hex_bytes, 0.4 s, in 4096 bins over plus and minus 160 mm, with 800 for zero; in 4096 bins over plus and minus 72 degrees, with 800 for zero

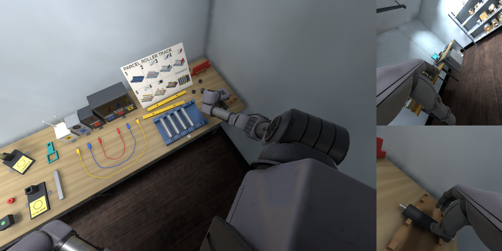R 229 852 553, 19 97 14, 78 -24 58, 37, tips 15 21 124, 23 73 125, 5 73 125, -11 40 66, -27 38 59. L -487 627 -348, 4 89 -45, 36 41 84, 96, tips 15 12 123, 26 -105 124, 5 -106 125, -16 -106 122, -40 -102 103. Base. Head -60 68. Camera 924, 0 93 38, 100 0 0

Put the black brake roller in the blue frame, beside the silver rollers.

8137AB9357F47F480C9D5800800800800800800800800800800800800800800800800800800800800800000800800800800800800800800800800800800800800800800800800800800
